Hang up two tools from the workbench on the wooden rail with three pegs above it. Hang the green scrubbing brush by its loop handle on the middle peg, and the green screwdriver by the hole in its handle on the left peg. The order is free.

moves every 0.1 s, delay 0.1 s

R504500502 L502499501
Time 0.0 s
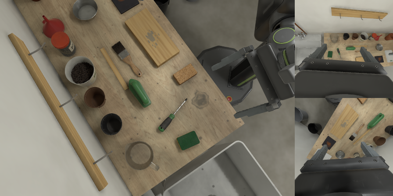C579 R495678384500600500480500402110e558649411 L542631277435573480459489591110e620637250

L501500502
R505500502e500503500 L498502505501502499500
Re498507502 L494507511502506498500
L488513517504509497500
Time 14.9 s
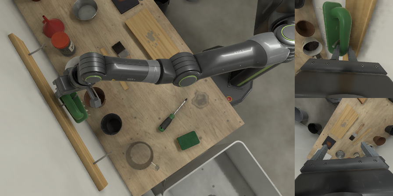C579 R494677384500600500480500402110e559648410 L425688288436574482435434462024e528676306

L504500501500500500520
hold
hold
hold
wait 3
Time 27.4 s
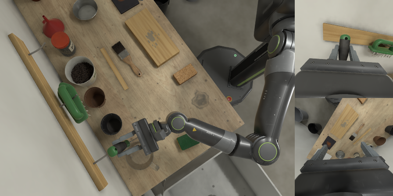C579 R495677384500600500480500402110e559648411 L471692242409507460459488591033e592693243

L501500499
L498502498
L496503497
L495503496500500501500
L495503495498500504500
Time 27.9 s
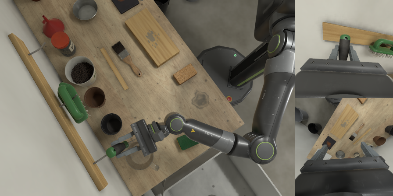C579 R495677384500600500480500402110e559648411 L469693241409507460459488590033e590696244

L495502495495499508500
L495501495494499509500
L495500495494500509500
L496499496494500509500
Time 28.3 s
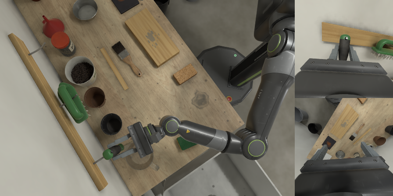C579 R495677384500600500480500402110e559648411 L466695239409496459459490591033e588705247

L496499495495499509500
L496499495495499508500
L496499495496499507500
L497498495496500507500
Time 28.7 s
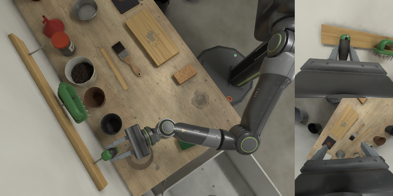C579 R495677384500600500480500402110e559648411 L464695238410480461461493592033e586714251

Re498506501 L497498496496500506500
L498498496497499506500
L498498497497499506500
L498498496497500506500
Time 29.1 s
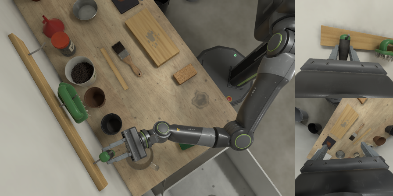C579 R495677384500600500480500402110e558649411 L461695236413469462462495592033e583718255

L498499497497500505500
L499499498
hold
hold
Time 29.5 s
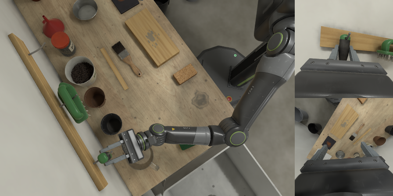C579 R495677384500600500480500402110e558649411 L460695235415461464462496592033e580721258

hold
L502499501500500500523
hold
hold
hold
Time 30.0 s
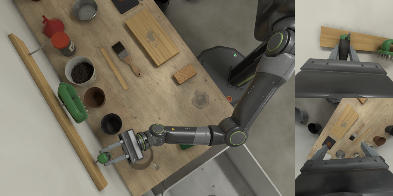C579 R495677384500600500480500402110e558649411 L459695235415461464462496592033e580721258

hold
hold
L507498504
L515499508
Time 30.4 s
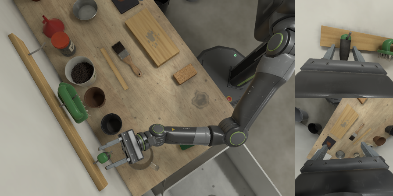C579 R495677384500600500480500402110e558649411 L459696234415462464462496592056e580721258

L524501513
L532502516
L535502518
L533502518
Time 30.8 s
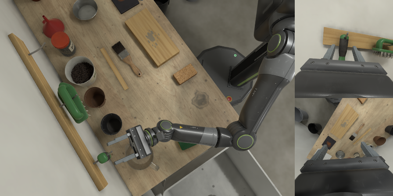C579 R495677384501600500480500402110e558649411 L468697239415462464462496592056e589720253

L529501516
L524501513
L519501510
L514500507
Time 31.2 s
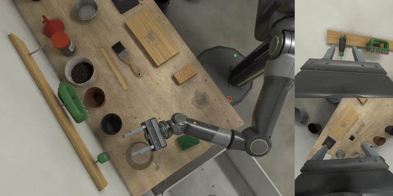C579 R495677384501600500480500402110e558649411 L481698245415462464462496592056e599716249

L509499505
L505499503
L503499502
hold
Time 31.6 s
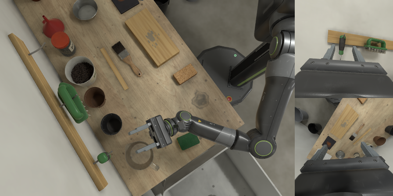C579 R495677384500600500480500402110e558649411 L485699247415462464462496592056e602715247

L502498501
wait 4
L501499501
hold
hold
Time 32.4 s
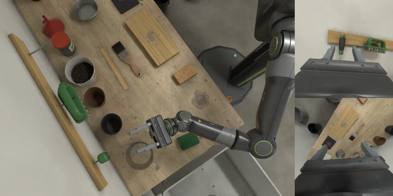C579 R495677384500600500480500402110e558649411 L485699247415462464462496592056e602715247

hold
hold
hold
hold
